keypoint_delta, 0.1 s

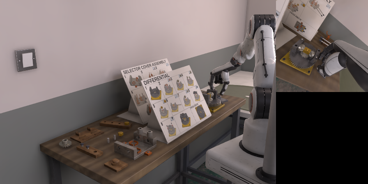R 476 520 1683, -2 100 -2, -76 -1 65, 22, tips 21 45 177, 34 88 178, 9 88 178, -14 57 94, -30 56 85. Base. Camera 1457, 0 29 96, 100 2 0

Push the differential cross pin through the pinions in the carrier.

R496501496504501497497501503t500499500i500499500m500500500r500500500l500500499 B500500500
